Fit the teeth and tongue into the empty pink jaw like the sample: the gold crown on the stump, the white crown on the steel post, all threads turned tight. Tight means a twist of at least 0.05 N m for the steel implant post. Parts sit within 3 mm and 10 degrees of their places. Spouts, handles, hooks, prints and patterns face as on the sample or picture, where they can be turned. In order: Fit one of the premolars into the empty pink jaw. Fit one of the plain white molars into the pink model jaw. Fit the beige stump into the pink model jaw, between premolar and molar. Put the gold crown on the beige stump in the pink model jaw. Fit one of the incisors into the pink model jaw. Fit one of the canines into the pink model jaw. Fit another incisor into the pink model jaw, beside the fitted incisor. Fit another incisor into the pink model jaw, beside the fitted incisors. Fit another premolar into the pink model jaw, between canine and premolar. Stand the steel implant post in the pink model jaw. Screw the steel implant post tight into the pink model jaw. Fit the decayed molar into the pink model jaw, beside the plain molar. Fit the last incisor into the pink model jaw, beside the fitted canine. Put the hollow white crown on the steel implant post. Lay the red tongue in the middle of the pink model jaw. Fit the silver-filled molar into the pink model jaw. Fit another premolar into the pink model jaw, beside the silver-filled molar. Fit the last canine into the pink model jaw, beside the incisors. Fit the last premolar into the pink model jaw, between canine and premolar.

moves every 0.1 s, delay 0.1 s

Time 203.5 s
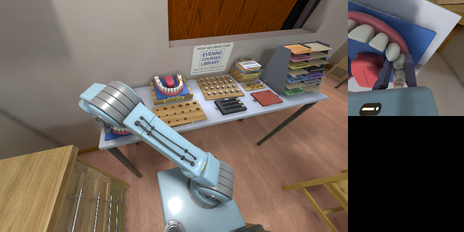C551 R408650349501600499427500431030e465558306 E486551

R499498499
R500490499
R501480499500501500500
R505473497500506500500
R509471494500512500500
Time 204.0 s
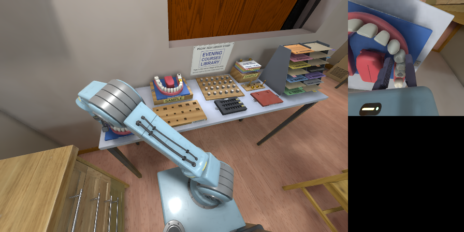C551 R408645348501600500426500432030e466556305 E486551

R515476489500520500500
R519485486500527500520
R522490485500530500500
R523492484500531499500e511484477
R524493484500531499500e511485477
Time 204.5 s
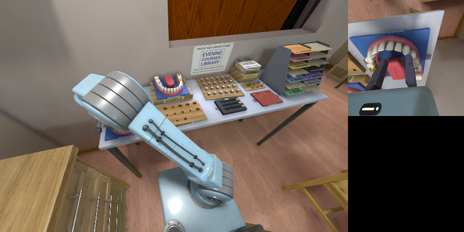C551 R417635341500600500404500471047e473546296 E486551

R523494484500531500500e512486478
R524495485500530500500
R524496485500530500500
R525497484500531500500
R525497484499531500500
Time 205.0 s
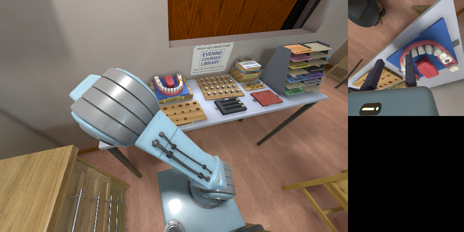C551 R430632333500600500404500528050e480538285 E486551

R526498484499531499500
R525500485500529499500
R523502486500528500500
R521503487500525500500
R515505490500518499500
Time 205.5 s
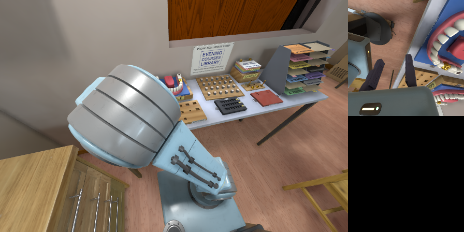C551 R443631325500600500433500574050e488532276 E486551

R510506493500511499500
R505504497500505500500
hold
hold
hold
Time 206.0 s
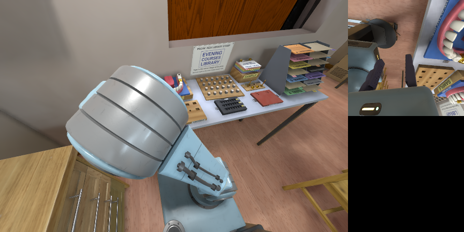C551 R447633322500600500444500583050e490531274 E486551

E495500
E479501
E455503
E426504
E399506
E373507
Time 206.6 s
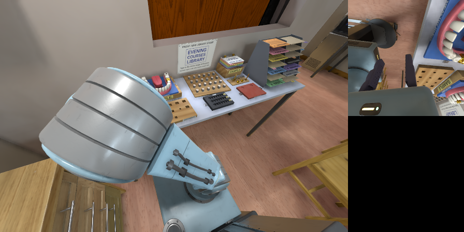C552 R434633313500600500432500573050e484531272 E477552

E353508
E339509
E330509
E329509
E332509
